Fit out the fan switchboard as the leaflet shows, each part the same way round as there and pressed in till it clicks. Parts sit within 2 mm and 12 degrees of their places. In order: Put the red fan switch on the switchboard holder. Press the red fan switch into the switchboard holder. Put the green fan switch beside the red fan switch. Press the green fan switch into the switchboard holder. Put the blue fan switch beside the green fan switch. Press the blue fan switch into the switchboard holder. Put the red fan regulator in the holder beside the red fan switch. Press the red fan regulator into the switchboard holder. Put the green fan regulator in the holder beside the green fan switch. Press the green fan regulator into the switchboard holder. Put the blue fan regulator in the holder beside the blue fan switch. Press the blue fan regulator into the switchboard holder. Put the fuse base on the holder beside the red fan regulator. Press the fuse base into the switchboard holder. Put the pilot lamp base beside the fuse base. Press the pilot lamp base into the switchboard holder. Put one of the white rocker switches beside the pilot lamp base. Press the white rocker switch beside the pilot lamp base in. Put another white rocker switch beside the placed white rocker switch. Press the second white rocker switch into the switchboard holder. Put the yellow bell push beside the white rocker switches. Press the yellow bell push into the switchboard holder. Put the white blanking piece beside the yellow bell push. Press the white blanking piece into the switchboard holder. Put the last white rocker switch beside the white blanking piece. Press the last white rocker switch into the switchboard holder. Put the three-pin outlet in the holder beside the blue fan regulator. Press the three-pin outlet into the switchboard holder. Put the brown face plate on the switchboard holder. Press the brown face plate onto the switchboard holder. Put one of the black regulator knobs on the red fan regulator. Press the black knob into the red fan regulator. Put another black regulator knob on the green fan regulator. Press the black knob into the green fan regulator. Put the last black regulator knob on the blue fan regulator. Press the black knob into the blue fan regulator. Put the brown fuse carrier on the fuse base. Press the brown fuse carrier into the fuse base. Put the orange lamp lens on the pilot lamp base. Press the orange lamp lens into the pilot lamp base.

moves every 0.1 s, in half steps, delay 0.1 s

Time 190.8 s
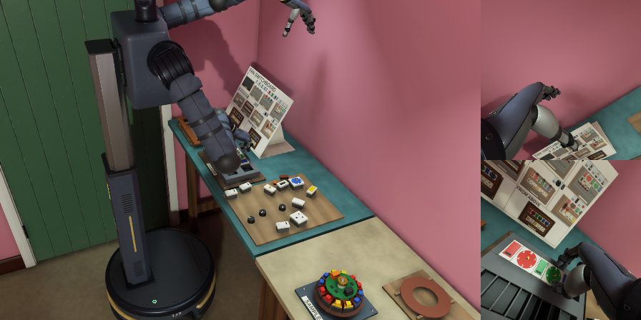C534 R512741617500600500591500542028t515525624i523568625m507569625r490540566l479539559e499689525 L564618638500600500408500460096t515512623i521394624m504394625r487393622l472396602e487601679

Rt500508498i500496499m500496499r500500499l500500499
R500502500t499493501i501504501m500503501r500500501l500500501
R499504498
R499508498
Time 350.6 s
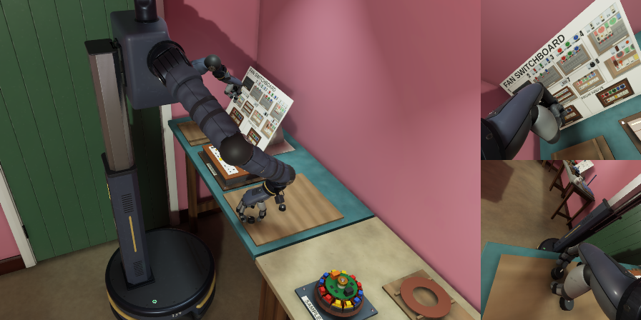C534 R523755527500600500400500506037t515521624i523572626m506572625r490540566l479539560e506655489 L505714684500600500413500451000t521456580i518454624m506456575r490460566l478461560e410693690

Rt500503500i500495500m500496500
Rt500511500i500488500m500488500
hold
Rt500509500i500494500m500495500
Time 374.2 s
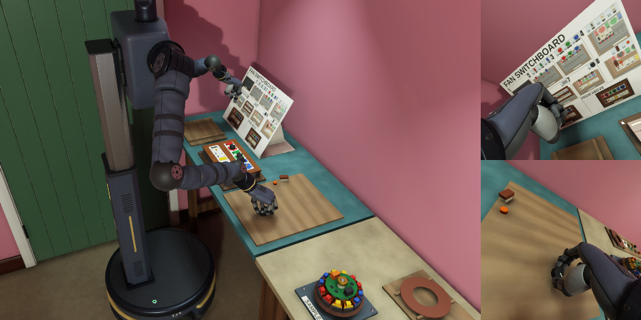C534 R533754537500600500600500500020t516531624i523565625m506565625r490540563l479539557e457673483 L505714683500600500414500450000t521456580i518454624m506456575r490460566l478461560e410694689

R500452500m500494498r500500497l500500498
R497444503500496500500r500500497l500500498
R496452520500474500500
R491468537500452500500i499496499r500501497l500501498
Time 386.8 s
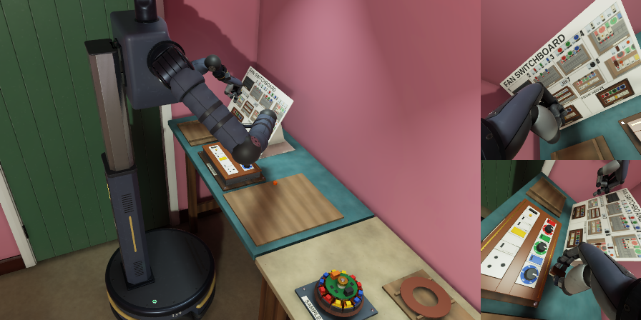C534 R526735609507599492475509596012t516535623i524561625m506562625r490541557l478541552e514671513 L505714683500600500414500450000t521456580i518454624m506456575r490460566l478461560e410694689

R402500560493488494500e498532554
R401500558493488494500
R404502559495488494500
R403506557495488494500
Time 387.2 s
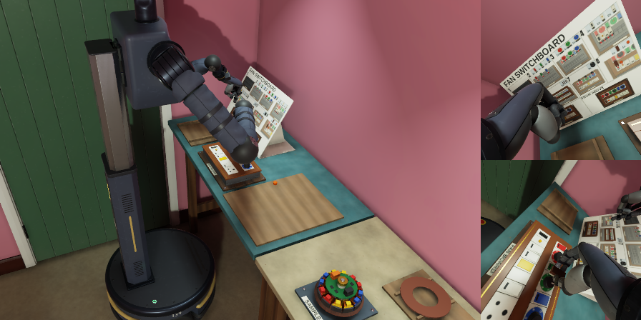C534 R505735622513598489467515593012t516535623i524561625m506561624r490543556l478542551e513678525 L505714684500600500414500450000t521456580i518454624m506456575r490460566l478461560e410694689

R403510557495488494500
R416510552495490494500
R438510537498492495500
R463514521499494498500
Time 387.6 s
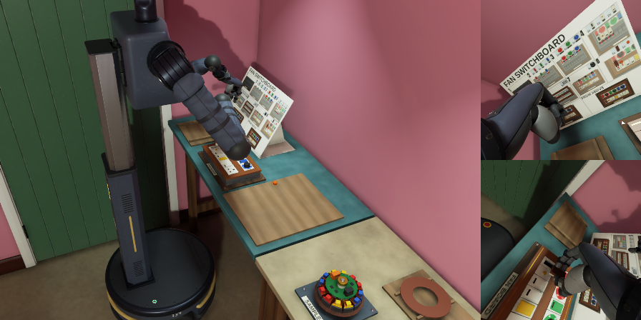C534 R486737633519597486461520590012t516535623i524561625m506561624r490543556l478542551e508687541 L505714684500600500414500450000t521456580i518454624m506456575r490460566l478461560e410694689

R485520507
R497518499500500500500
hold
hold
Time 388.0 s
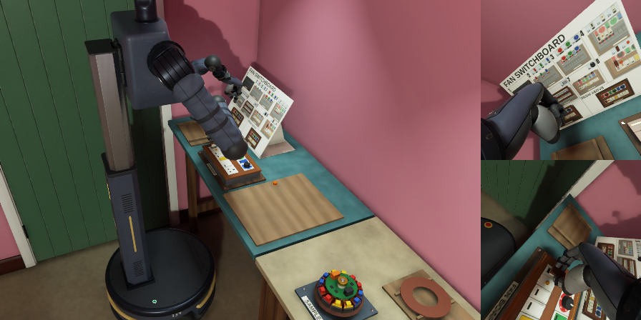C534 R483741635520597486459521589012t516535623i524561625m506561624r490543556l478542551e505689545 L505714683500600500414500450000t521456580i518454624m506456575r490460566l478461560e410694689

R501500502
hold
R500504500
R499512498
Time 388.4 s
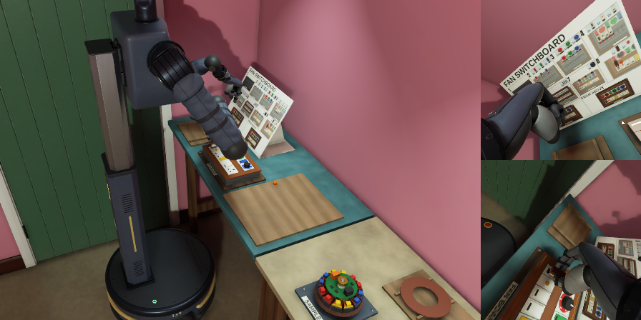C534 R483741635520597486459521589012t516535623i524561625m506561624r490543556l478542551e505689545 L505714684500600500414500450000t521456580i518454624m506456575r490460566l478461560e410694689

R497514499
R496508500
R493504503
R490504502
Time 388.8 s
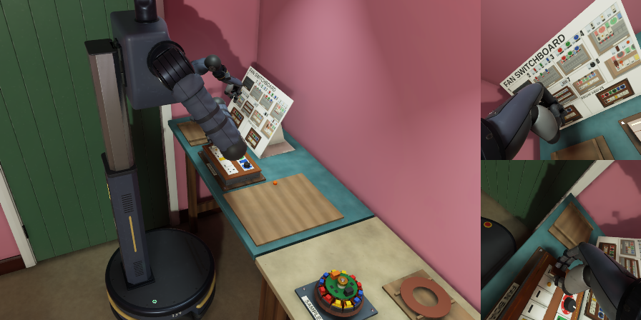C534 R483743635520597486459521589012t515535623i524561625m506562625r490543556l478542551e504689544 L505714684500600500414500450000t521456580i518454624m506456575r490460566l478461560e410694689

R496504500502500505500
R501504497511500515500
R506506495516502521500t502521492i499491497
R507508492517502523500
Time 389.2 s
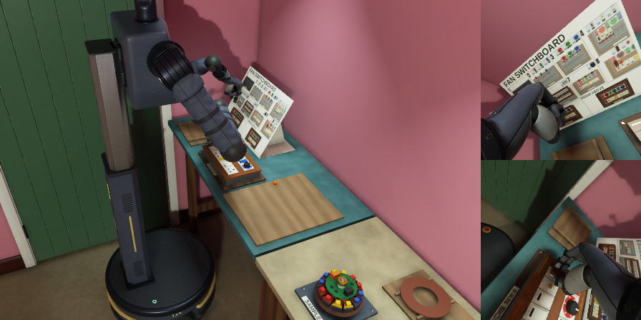C534 R482743635513599491458514590012t515534623i523561625m506561624r490543556l478542551e504689543 L505714683500600500413500450000t521456580i518454624m506456575r490460566l478461560e410694689

R508512494514500520500
R507514497508500514500
R505514498
R504510498502500504500
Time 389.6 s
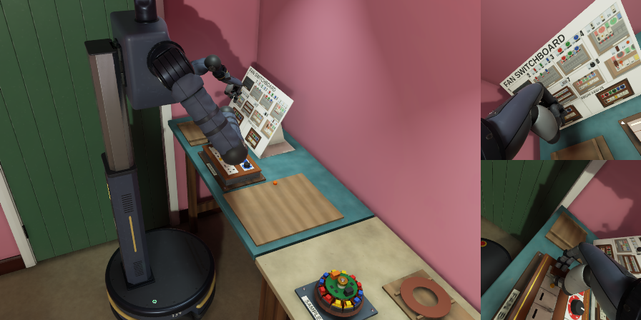C534 R483745635501600499458501591012t515535623i524561625m506561624r490543556l478542551e505688536 L505714683500600500414500450000t521456580i518454624m506456575r490460566l478461560e410694689

hold
hold
Rt501516494i499493498m500493497
Rt500506498i500498499m500497499
Rt500499500i500501500m500501500
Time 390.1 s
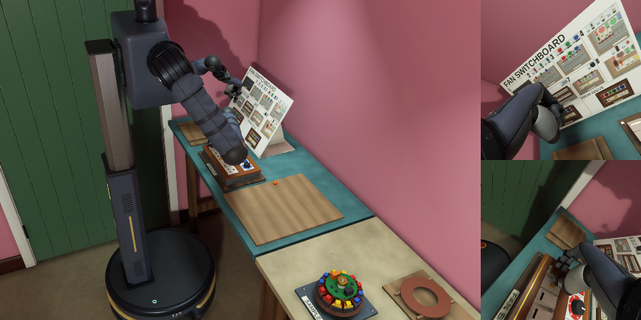C534 R483745635500600500458500591012t515534623i524561625m506561624r490543556l478542551e505688536 L505714683500600500414500450000t521456580i518454624m506456575r490460566l478461560e410694689

Rt500498500i500502500m500502500
Rt500497500i500503500m500503500
Rt500497500i500503500m500503500
R499504498
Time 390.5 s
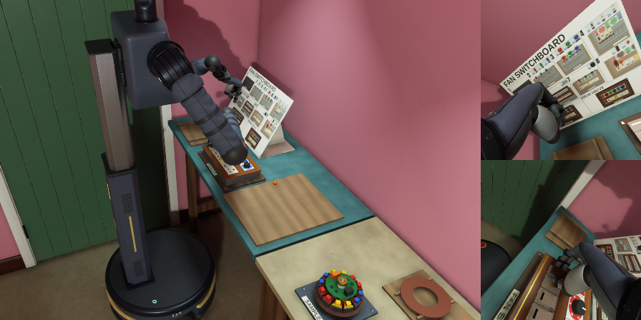C534 R484745635500600500458500591017t515532623i524564625m506564624r490543556l478542551e505688536 L505714684500600500414500450000t521456580i518454624m506456575r490460566l478461560e410694689

Rt500496501i500501500m500501500
R499502498
R501494497t500496501
R501486497t500496501
R502478499
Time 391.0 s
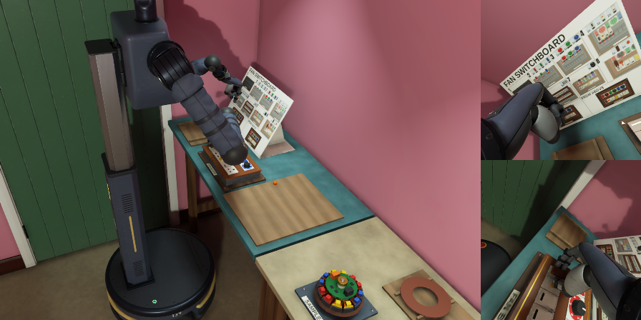C534 R483745635500600500458500591020t515530623i524565625m506565624r490543556l478542551e505688536 L505714684500600500414500450000t521456580i518454624m506456575r490460566l478461560e410694689

R499476503t500498500r500499502l500499501
R491484519t500499500i500501500m500501500r500497503l501497503
R483496536m500502501r500498506l500499504
R486506528i500502501r500499504l500499503
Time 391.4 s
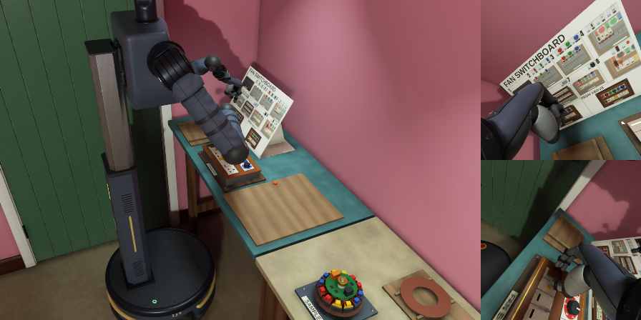C534 R483741636500600500458500591023t515527624i524565625m506565624r490541557l478540552e506688537 L505714683500600500414500450000t521456580i518454624m506456575r490460566l478461560e410694689

R496512511l500501504
R501518502r500500502l501499504
R500524500t500500501r500500502l501499504
R500530500r500500502
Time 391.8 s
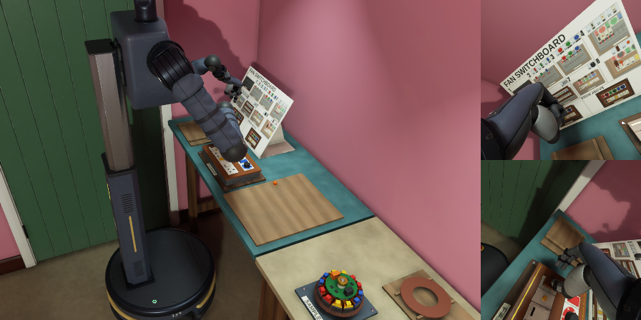C534 R481742640500600500458500591027t516526624i524568626m506567625r490540562l478540557e505689541 L505714683500600500414500450000t521456580i518454624m506456575r490460566l478461560e410694689

R501532502r500500502
R500528500t500502500r500500502
hold
Rt499505500
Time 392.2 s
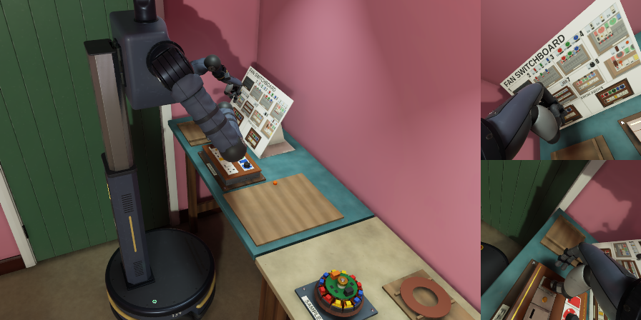C534 R481743641501600499458501591029t516523625i524568626m506567625r490540565l479539559e504689542 L505714683500600500414500450000t521456580i518454624m506456575r490460566l478461560e410694689

R500528496
R500526496t499506500
R500512496
R500496496t499507500
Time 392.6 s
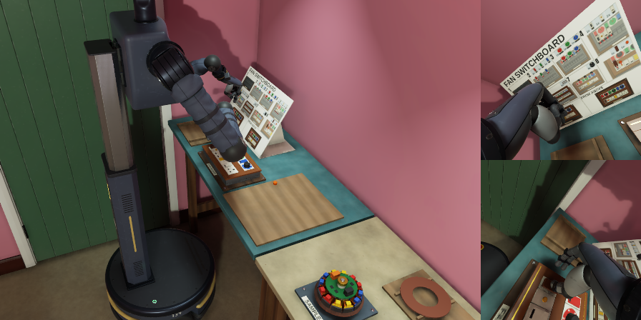C534 R481743641501600499458501591029t516523625i524568626m506567625r490540565l479539560e504689543 L505714683500600500414500450000t521456580i518454624m506456575r490460566l478461560e410694689

R499478498t499506499
R505462496t500502500
R530464473503504501500t500498500r500500501
R558476449500510500500t500496500
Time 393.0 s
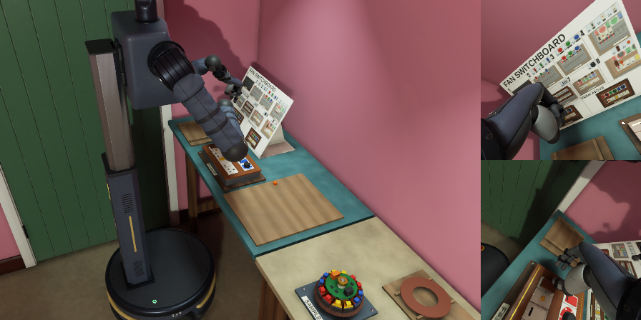C534 R481738640500600500458501591022t514530624i524568626m506567625r490540565l479539560e506688541 L505714684500600500414500450000t521456580i518454624m506456575r490460566l478461560e410694689

R578486434500512500500
R587492430500514500500
R588496427500514500500t501499500
R586498428500514500500
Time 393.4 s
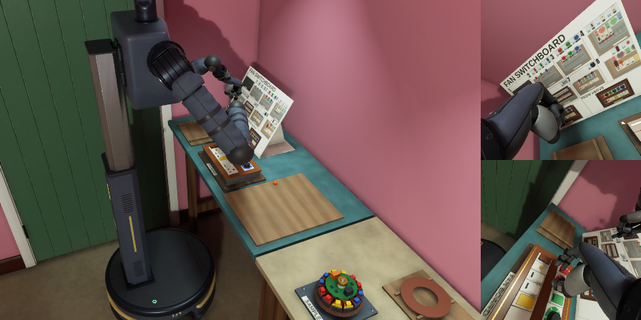C534 R497735627500600500466500594026t514527624i524568626m506567625r490540566l479539560e510682526 L505714683500600500414500450000t521456580i518454624m506456575r490460566l478461560e410694689

R586500428500514500500
R588502427500514500500
R587502425500514500500
R588502427500514500500
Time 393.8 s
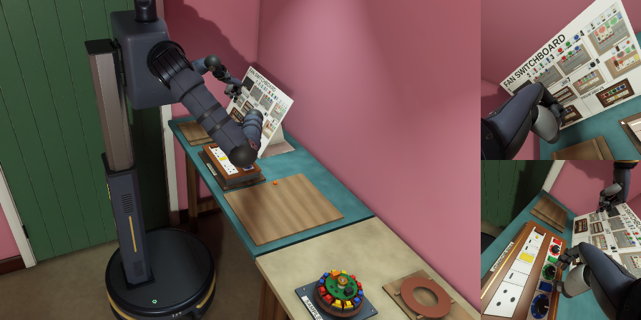C534 R516734611500600500476500597026t515526624i524568626m506567625r490540566l479539560e512673511 L505714684500600500414500450000t521456580i518454624m506456575r490460566l478461560e410694689

R586506428500514500500
R586514428500514500500
R584526429498514501500
R578536434498514501500
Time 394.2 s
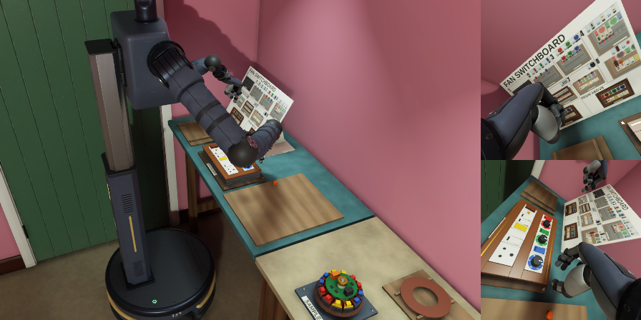C534 R535736595500600500487500599026t515526624i524568626m506567625r490540566l479539560e511665502 L505714683500600500414500450000t521456580i518454624m506456575r490460566l478461560e410694689

R560536448500510500500
R540528467500506500500
R519514485499504498500
hold
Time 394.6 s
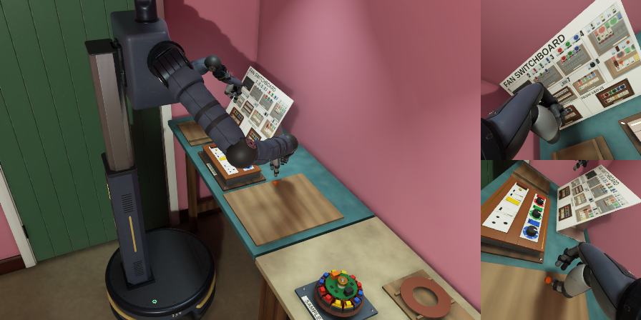C534 R548743584499600500494500600026t515526624i524568626m506567625r490540566l479539560e510665501 L505714683500600500414500450000t521456580i518454624m506456575r490460566l478461560e410694689

hold
hold
R498526501
R498548501
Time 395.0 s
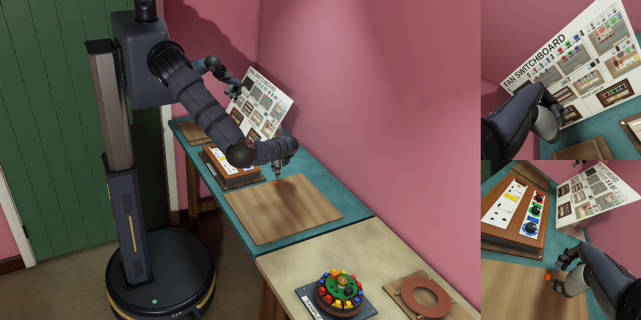C534 R549743583500600500495500600026t515526624i524568626m506567625r490540566l479539560e510665501 L505714684500600500414500450000t521456580i518454624m506456575r490460566l478461560e410694689

R498552501e498520519
R501540502e501514517
R501528502
R500520500
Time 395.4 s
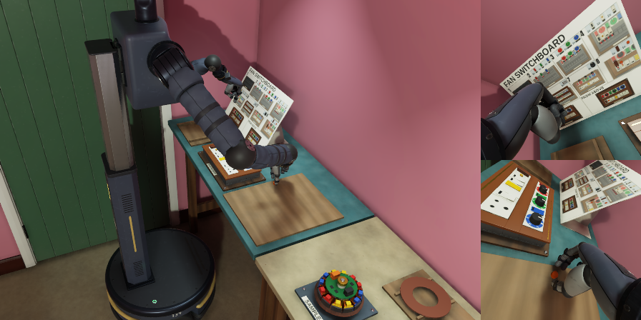C534 R549753584500600500495500600026t515526624i524568626m506567625r490540566l479539560e509669504 L505714684500600500414500450000t521456580i518454624m506456575r490460566l478461560e410694689

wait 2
R499504498
hold
Rt500504500i500495500m500496500
Rt500505500i500494500m500495500
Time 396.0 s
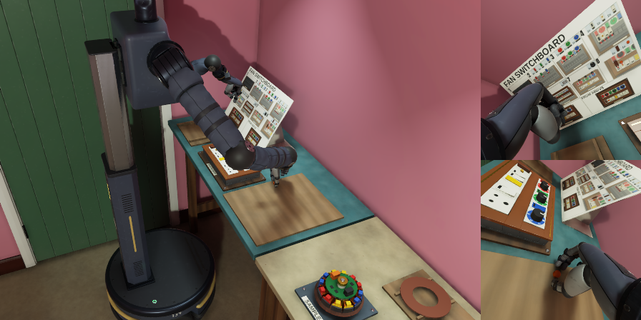C534 R549755584500600500495500600026t515526624i524567626m506567625r490540566l479539560e509670505 L505714684500600500414500450000t521456580i518454624m506456575r490460566l478461560e410694689

Ri500494500m500495500
Rt500504500i499492499m500495500
Rt500504500i499491499m500495500
Rt500504500i499491499m500495500
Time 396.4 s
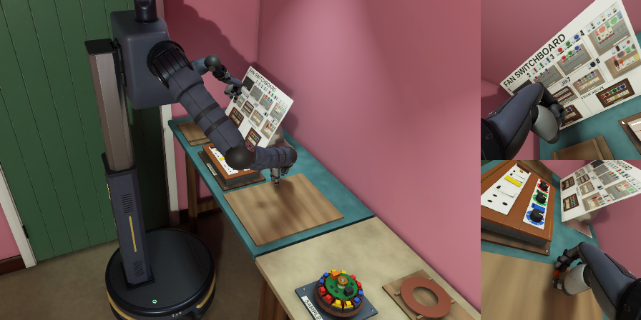C534 R549755584500600500495500600017t515531624i524565626m506561625r490540566l479539560e509671505 L505714684500600500414500450000t521456580i518454624m506456575r490460566l478461560e410694689

Rt500504500i500492499m500495500
Rt499500500i500491499m500497500
Rt499501499i499495498m500499499
Rt500507498i498495498m500498498r500500499
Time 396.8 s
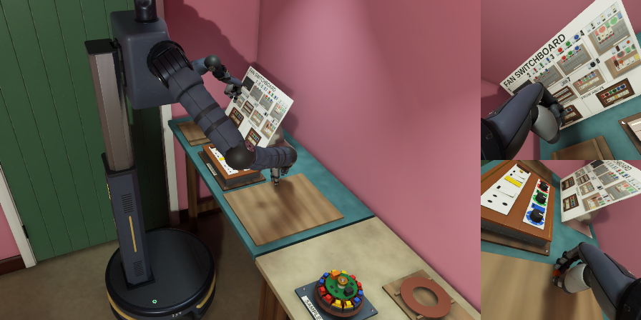C534 R549755584500600500495500600010t515533625i525559627m506557626r490540566l479539560e509671505 L505714684500600500414500450000t521456580i518454624m506456575r490460566l478461560e410694689

Rt501512497i498494498m500496498r500500497l500500498
Rt502514496i498493498m500495498l501500497
R500502496t502512496i498492497r500500497
R499496498i498491497m499494498r500500497l501501497
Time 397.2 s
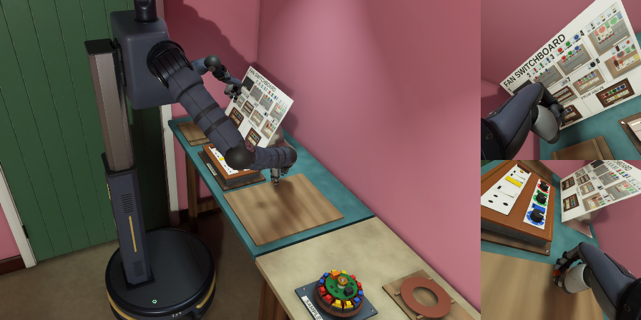C534 R549755584500600500495500600008t515535624i524559627m506557625r490540564l479539558e509671505 L505714684500600500414500450000t521456580i518454624m506456575r490460566l478461560e410694689

R499484498r500500497
R500466500r500500497l500500498
R500456500r500500497l500500498
R501456502
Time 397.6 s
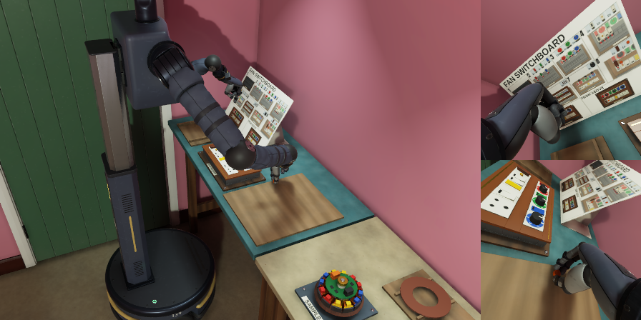C534 R549752583500600500495500600007t515535624i524558626m506556625r490540560l479540555e509669504 L505714683500600500413500450000t521456580i518454624m506456575r490460566l478461560e410694689

R495458504500502500500r500501497l500501498
R472464520500518500500
R445468538500536500500e484496479
R428474550501544502500r499501499l500501499e472516486
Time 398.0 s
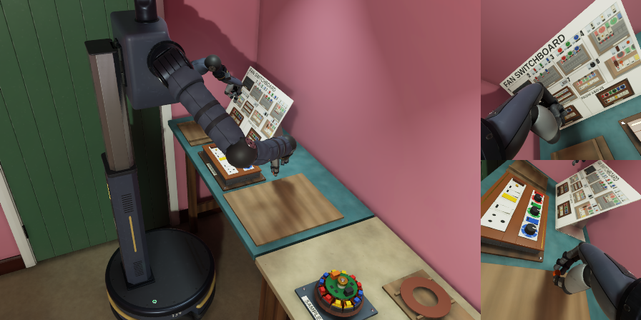C534 R546743585501600499501501600007t515535624i524558626m505556625r490541557l479540552e510664500 L506714684500600500414500450000t521456580i518454624m506456575r490460566l478461560e410694689

R426480554501546502500
R423488557500550500500
R417496564500554500500r500502499l500501499
R412498567500558500500
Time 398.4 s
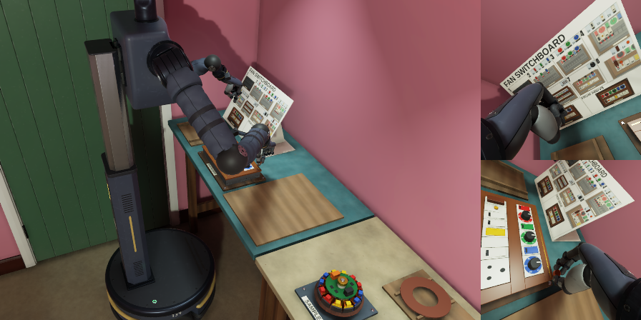C534 R530738597500600499534501594007t515535624i524558626m505556625r490542556l478541551e502672499 L505714683500600500414500450000t521456580i518454624m506456575r490460566l478461560e410694689

R410500567499560498500
R410500567499560498500
R408502568499558498500
R408504568497558499500
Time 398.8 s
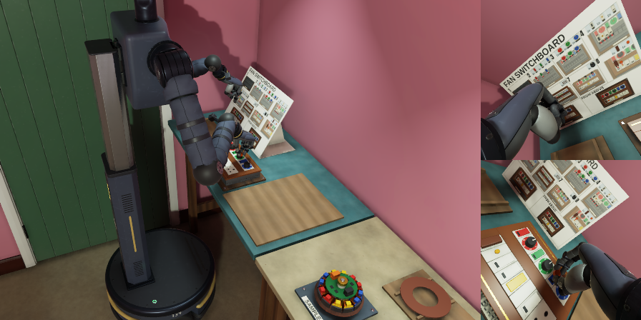C534 R511738611500600500571500571007t515535624i524558626m505556625r490543556l478542551e482693514 L505714683500600500414500450000t521456580i518454624m506456575r490460566l478461560e410694689

R406508569498558501500
R415508561498552501500e404526603
R436506547497538499500
R460510529497524499500
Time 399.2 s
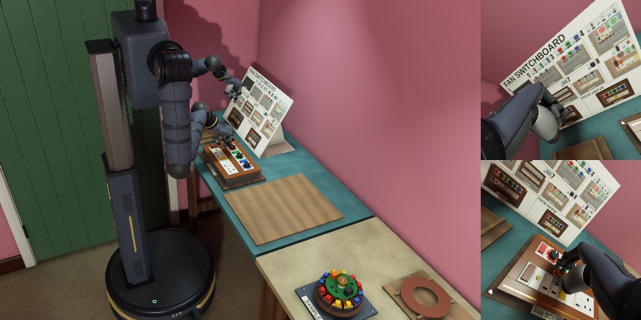C534 R492739625499600500594500535007t515535624i524558626m505556625r490543556l478542551e457703537 L505714684500600500414500450000t521456580i518454624m506456575r490460566l478461560e410694689

R482520513
R496520502
R499512498
hold
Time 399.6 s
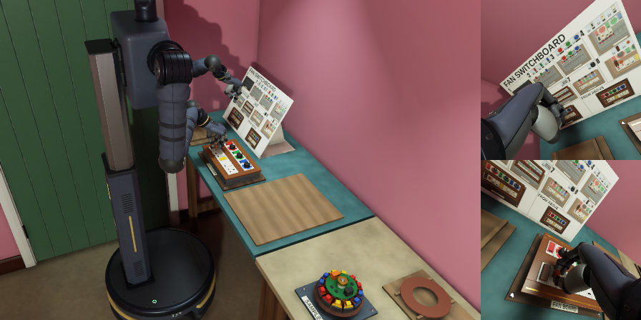C534 R486742629500600499597500525007t515535624i524558626m505556625r490543556l478542551e452703543 L505714684500600500414500450000t521456580i518454624m506456575r490460566l478461560e410694689

hold
hold
R499504498
R499508498
